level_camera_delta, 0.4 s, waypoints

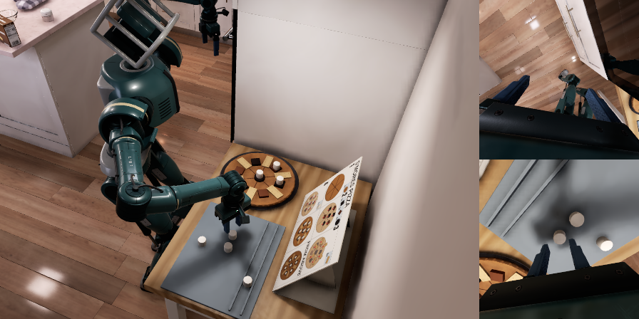R 9 1109 818, 0 100 0, -79 0 -62, 38. L -102 912 1639, 1 100 0, 45 0 -89, 110. Base. Camera 1176, 2 70 71, 100 -3 0

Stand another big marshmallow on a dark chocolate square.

R499506496500500500500 L500500500 B500500500
